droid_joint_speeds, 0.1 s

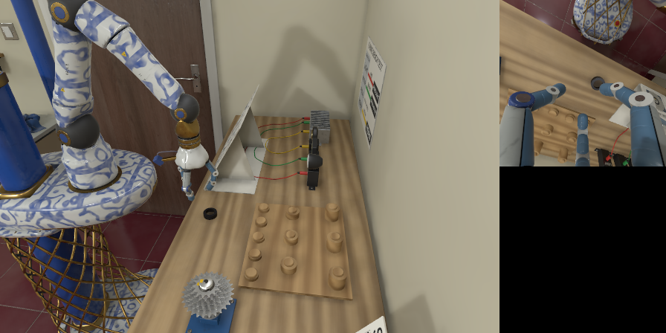R joints 22 14 11 129 -5 38 -84, 391 -72 978, -1 -1 -100, 23 97 -1, 59, tips 0 -38 147, 33 19 146, -32 19 146. Torso joints 585. Base. Camera 572 -838 1553, -2 84 -55, 100 0 -3

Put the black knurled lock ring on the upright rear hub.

[-0.44, 0.38, 0.09, -0.04, -0.22, -0.32, 0.47, 0.58, 0.000, 0.000, 0.000, 0.000, 0.000, 0.000, 0.000, 0.000, 0.000, 0.000, 0.000, 0.000, 0.00]
